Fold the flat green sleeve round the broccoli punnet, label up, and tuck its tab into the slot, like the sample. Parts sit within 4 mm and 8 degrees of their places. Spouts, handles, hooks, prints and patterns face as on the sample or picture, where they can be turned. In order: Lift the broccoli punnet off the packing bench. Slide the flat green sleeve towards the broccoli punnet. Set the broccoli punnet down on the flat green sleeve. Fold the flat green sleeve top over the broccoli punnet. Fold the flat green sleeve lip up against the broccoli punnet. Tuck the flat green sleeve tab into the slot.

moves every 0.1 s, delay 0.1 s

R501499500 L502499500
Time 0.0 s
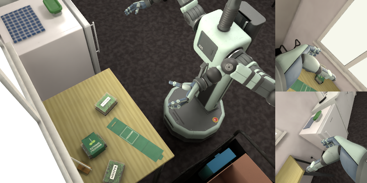C559 R484773566443517420429538559080t513490603i518589604m503590605r489590602e540700571 L528709368401508509508486599081t513510603i518411604m503411605r489410602e635705363

Rt500499500i500502500
Rt500493497i500508496m500505498r500502499
Rt500486493i500515492m500511494r500508496 L501500500
Rt499483489i500519487m500517488r500512493
Rt500486489r500518488
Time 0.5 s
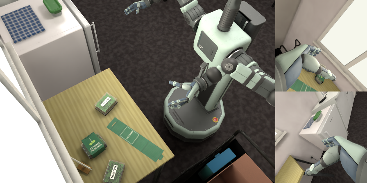C559 R484773566443517420429539559080t512477597i518601598m503600599r489597599e540700571 L528709368401508509508486599081t513510603i518411604m503411605r489410602e634705363

Rt500492493i500509492m500509493r500513490
Rt501496496i500504496m500506496r500508493
Rt500498498
Rm500502498r500502498
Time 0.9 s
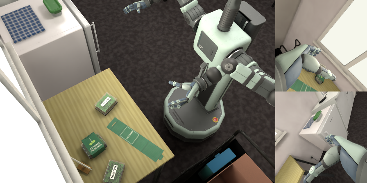C559 R484773566443517420429539559080t513469590i518610590m503610592r489610588e540700571 L528709368401508509508486599081t513510603i518411604m503411605r489410602e634705364

Ri500500499r500501499 Lt500501500i500498500
Lt500507497i500492496m500495498r500498499
Lt500514493i500486492m500490494r500492496
Lt499517489i500481487m500483488r500488493
Lt500514488i500485489m500487490r500483488
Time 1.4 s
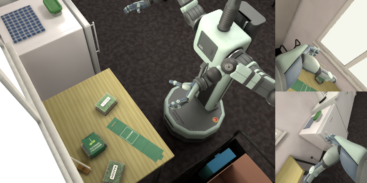C559 R484773566443517420429539559080t512469589i518610589m503611591r489611588e540700571 L528709368401508509508486599081t513520599i518403601m503404601r489405600e634705363

Lt499508492i500491492m500491493
Lt500504495i500496495m500494495r500492493
Lm500496497r500496497
Li500499499
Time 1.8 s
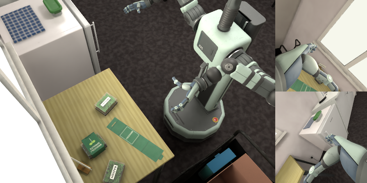C559 R484773566443517420429539559080t512469589i518610589m503611591r489611588e540700571 L528709368401508509508486599081t512531589i518391590m503391592r489390589e634705363

R500500494501500500500t500504503i500496503m500496503r500496503 Lr500499499
R499501486502500500500t500505504i500495504m500495504r500495504
R496502473503499500500i500496504m500495504r500495504
R492503459505498501500i500497503m500496504r500496504
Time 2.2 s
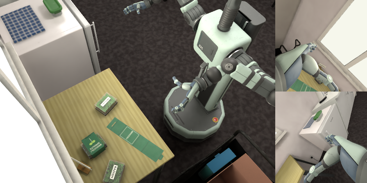C559 R483774562443519420429537559080t512472592i518606592m503607594r489607591e539699568 L528709368401508509508486599081t512531588i518390590m503390591r489389588e634705363

R491504450507498500500t500501501i500497502
R491504448507499500500t500502501
R491504448507499500500t501500500i500499500m500499500r500499500
R491505449507498500500t500503502i500497502m500497501e479497469
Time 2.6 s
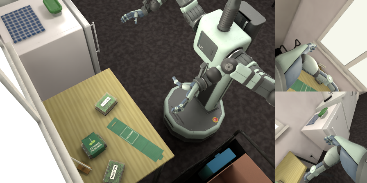C559 R478776541444526421427531561080t512474594i518603595m503604597r489604594e534696561 L528709368401508509508486599081t512531588i518390590m503390591r489389588e634705364

R491505449507498500500t500499500i500501500m500500499e476497462
R491506449506498500500t500501500m500499500e479496460
R491505450506498500500t500506503i500498501m500498500e484493452
R491505449507499500500t500501500i500500501m500501500e489489440
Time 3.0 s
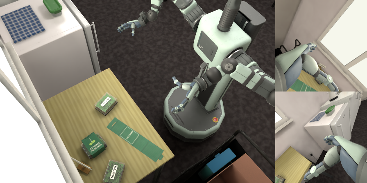C559 R473778519446534423426525562080t513475594i518603595m503602597r489604593e525694542 L528709368401508509508486599081t512531588i518390590m503390591r489389588e635705364

R492505450507499500500t500499500i500501500e497487429
R492505452507499500500i500501499e506488417
R491506453507499500500e516493414
R490504454507499500500e520501423
